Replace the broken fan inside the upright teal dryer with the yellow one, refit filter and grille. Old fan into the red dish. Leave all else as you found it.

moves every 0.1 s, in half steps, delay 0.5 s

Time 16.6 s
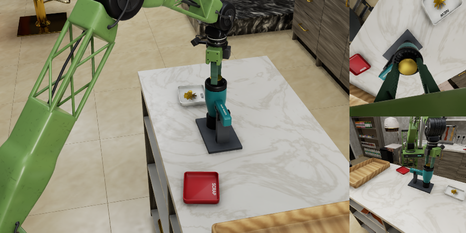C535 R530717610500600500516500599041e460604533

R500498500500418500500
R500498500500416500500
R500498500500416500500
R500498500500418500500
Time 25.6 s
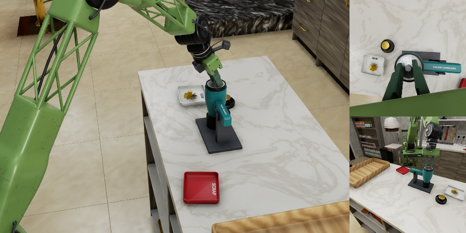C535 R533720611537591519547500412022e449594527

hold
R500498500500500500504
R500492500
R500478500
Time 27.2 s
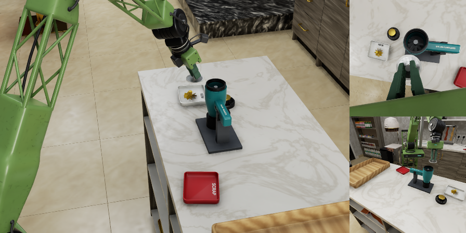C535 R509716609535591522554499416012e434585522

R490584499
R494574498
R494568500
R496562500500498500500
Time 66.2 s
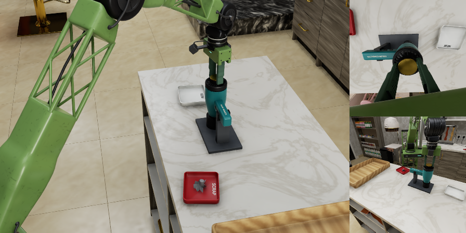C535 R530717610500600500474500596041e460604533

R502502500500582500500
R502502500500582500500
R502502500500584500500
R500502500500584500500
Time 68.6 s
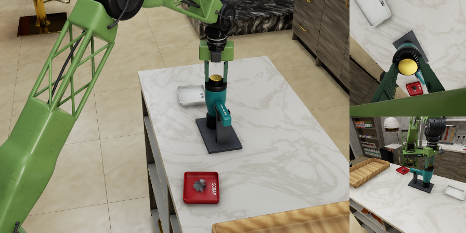C535 R530717610500600500600500505050e460604533

R502500500500416500500
R500502500500416500500
R498502500500416500500
R500500500500418500500
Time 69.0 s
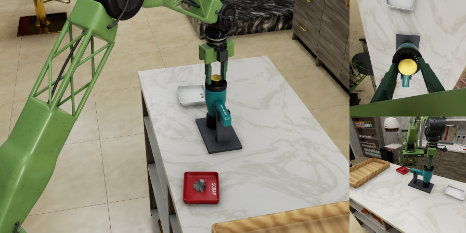C535 R530717610500600500579500562050e460604533

R500498500500418500500
R500500500498416500500
R500500500498416500500
R500500500500418500500
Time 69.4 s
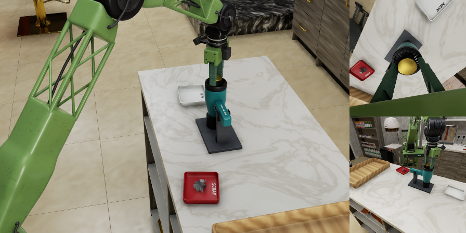C535 R530717610500600500528500596050e460604533

R500500498500418500500
R500500500500416500500
R500502500500416500500
R500500500500418500500
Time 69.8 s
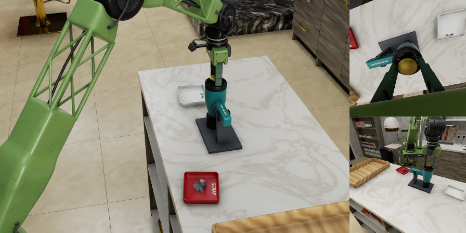C535 R530717610500600500461500592050e460604533

R500500500500418500500
R500500500500416500500
R500500500500416500500
R500500500500418500500
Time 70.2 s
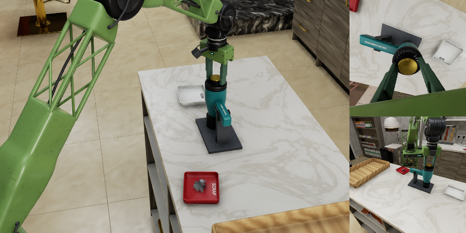C535 R530717610500600500415500553050e460604533

R500500500500418500500
R500500500500422500500
R500500500500450500500
hold
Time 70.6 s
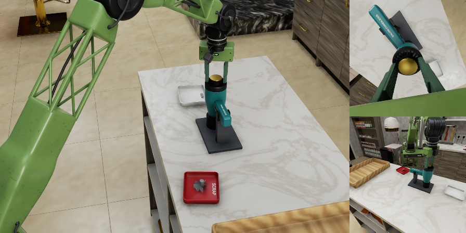C535 R530717610500600500400500502050e460604533

R500500500
R500498500500500500460
R500500500500500500460
R500500500500500500460
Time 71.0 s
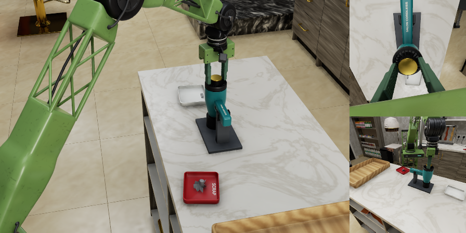C535 R530717610500600500413500451050e460604533

R500500500500500500460
R500500500500500500490
R500500500500500500490
R500500500500506500490
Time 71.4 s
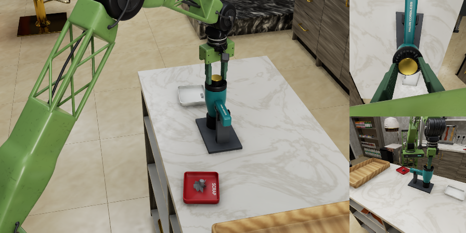C535 R530717610500600500413500451041e460604533

R500500500500536500500
R500500500500566500500
R500500500500582500500
R500500500500584500500
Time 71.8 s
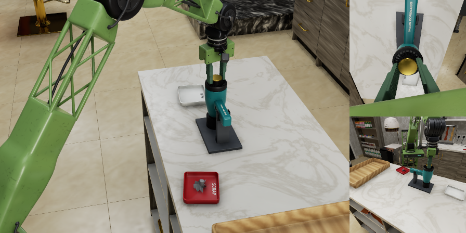C535 R530717610500600500413500451041e460604533

R500500500500584500500
R500500500500586500500
R500500500500586500500
R500500500500584500500
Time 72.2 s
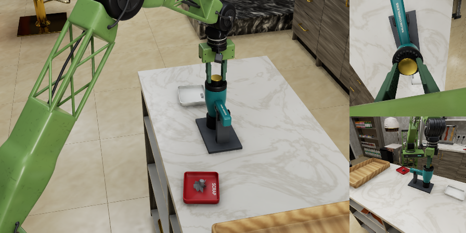C535 R530717610500600500401500490041e460604533

R500500500500584500500
R500500500500584500500
R500500500500586500500
R500500500500586500500
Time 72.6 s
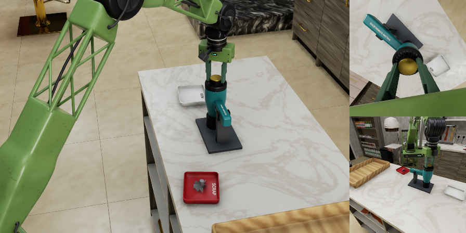C535 R530718610500600500418500557041e460604533

R500500500500584500500
R500500500500584500500
R500500500500584500500
R500500500500586500500
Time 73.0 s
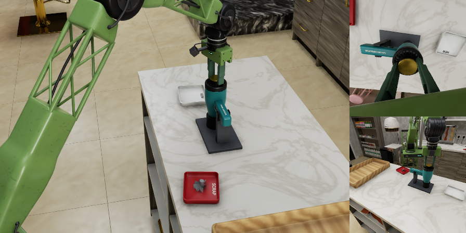C535 R530718610500600500467500594041e460604533

R500500500500586500500
R500500500500584500500
R500500500500584500500
R500500500500584500500
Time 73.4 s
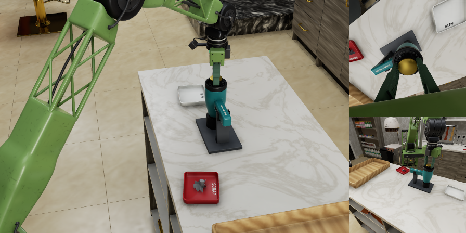C535 R530718610500600500528500596041e460604533

R500500500500586500500
R500500500500584500500
R500500500500578500500
R500500500500568500500
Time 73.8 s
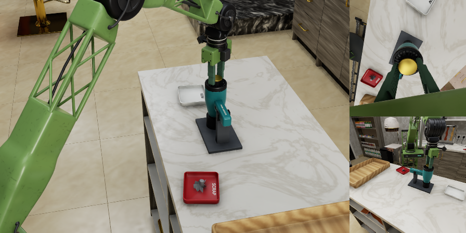C535 R530718610500600500579500561041e460604533

R500500500500554498500
R500500500500536498500
R502500500500518500500
hold
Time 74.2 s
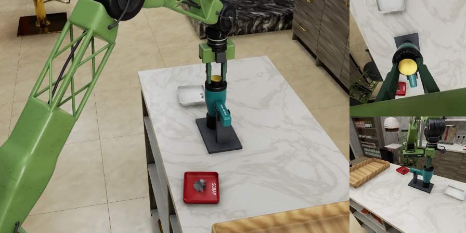C535 R530718610500600500599500513041e460604533

R500500500
hold
R500500500500504500513
hold
